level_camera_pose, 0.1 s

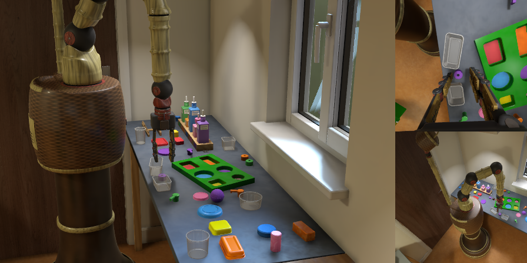R -139 762 1972, 0 100 0, 98 0 22, 47. Camera 1633, 0 32 95, 100 0 0
R465690743500600500598500522047

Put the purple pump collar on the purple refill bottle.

R464698736500600500597500525047
